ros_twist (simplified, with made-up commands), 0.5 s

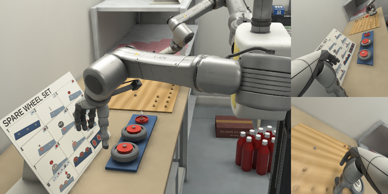R 452 -411 97, -2 1 -100, 92 -38 -3, 25, tips 15 22 122, 17 80 124, 7 47 80, -11 44 71. L 501 442 231, 0 0 -100, -71 70 -1, 104, tips 9 10 133, 25 -112 135, 6 -113 135, -11 -113 131. Base. Camera 186 1227 708, 20 -89 -41, -98 -20 -4

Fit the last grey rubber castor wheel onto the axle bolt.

right_twist: {linear: {x: -0.024, y: -0.220, z: -0.007}, angular: {x: -0.04, y: -0.07, z: -0.24}}
right_gripper: {position: 0.026}
right_thumb: {thumb_x: 0.000, thumb_y: 0.000, thumb_z: 0.000}
right_index: {index_x: 0.000, index_y: 0.000, index_z: 0.000}
right_middle: {middle_x: 0.000, middle_y: 0.000, middle_z: 0.000}
right_ring: {ring_x: 0.000, ring_y: 0.000, ring_z: 0.000}
left_twist: {linear: {x: 0.000, y: -0.001, z: 0.000}, angular: {x: 0.00, y: 0.00, z: 0.00}}
left_gripper: {position: 0.104}
left_thumb: {thumb_x: 0.000, thumb_y: 0.000, thumb_z: 0.000}
left_index: {index_x: 0.000, index_y: 0.000, index_z: 0.000}
left_middle: {middle_x: 0.000, middle_y: 0.000, middle_z: 0.000}
left_ring: {ring_x: 0.000, ring_y: 0.000, ring_z: 0.000}
cmd_vel: {linear: {x: 0.000, y: 0.000}, angular: {z: 0.000}}
